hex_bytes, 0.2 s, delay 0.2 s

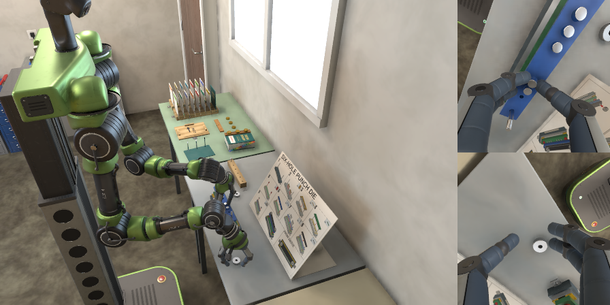R -1 1043 803, 0 100 0, -97 0 23, 38, tips 0 -28 145, 12 27 146, -12 27 146. L -34 1022 1085, 4 100 2, 71 -4 70, 14, tips 0 10 146, 12 -12 145, -12 -29 147. Base. Camera 1935, -1 57 82, 100 2 0

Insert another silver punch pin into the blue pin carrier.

800800800800800800B23800800800800800800800800800800800800800800800EBA800800800800800800800800800800800800
